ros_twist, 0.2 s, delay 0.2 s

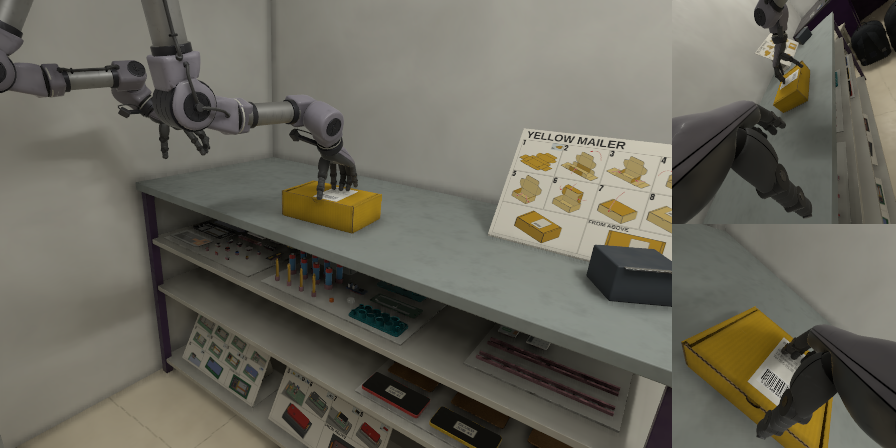R 489 -206 89, -3 7 -100, 94 35 -1, 96, tips 15 -10 123, 26 102 126, 5 104 125, -16 104 121, -39 99 105. L 280 180 153, 24 -2 -97, -63 75 -17, 96, tips 15 12 123, 26 -105 124, 5 -106 125, -16 -106 122, -40 -102 103. Base. Camera -316 -1008 406, 68 65 -34, 70 -71 3

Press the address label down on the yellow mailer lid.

right_twist: {linear: {x: 0.000, y: 0.000, z: 0.000}, angular: {x: 0.00, y: 0.00, z: 0.00}}
right_gripper: {position: 0.095}
right_thumb: {thumb_x: 0.000, thumb_y: 0.000, thumb_z: 0.000}
right_index: {index_x: 0.000, index_y: 0.000, index_z: 0.000}
right_middle: {middle_x: 0.000, middle_y: 0.000, middle_z: 0.000}
right_ring: {ring_x: 0.000, ring_y: 0.000, ring_z: 0.000}
right_little: {little_x: 0.000, little_y: 0.000, little_z: 0.000}
left_twist: {linear: {x: 0.000, y: 0.000, z: 0.000}, angular: {x: 0.00, y: 0.00, z: 0.00}}
left_gripper: {position: 0.096}
left_thumb: {thumb_x: 0.000, thumb_y: 0.000, thumb_z: 0.000}
left_index: {index_x: 0.000, index_y: 0.000, index_z: 0.000}
left_middle: {middle_x: 0.000, middle_y: 0.000, middle_z: 0.000}
left_ring: {ring_x: 0.000, ring_y: 0.000, ring_z: 0.000}
left_little: {little_x: 0.000, little_y: 0.000, little_z: 0.000}
cmd_vel: {linear: {x: 0.000, y: 0.000}, angular: {z: 0.00}}
